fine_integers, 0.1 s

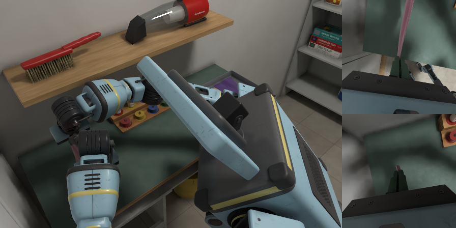R 690 -70 174, 29 -28 -92, -70 -72 0, 2. L 547 69 176, 18 -18 -97, -70 -71 0, 2. Base. Camera 265 532 881, 10 -74 -67, -99 -12 -1
68964,-7011,17371,27181,-10999,5682,228,54730,6869,17585,27909,-11487,3666,222,0,0,0

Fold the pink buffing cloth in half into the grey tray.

68928,-7116,17408,27194,-11003,5693,0,54590,6846,17685,27909,-11487,3666,0,-1118,-1085,-1
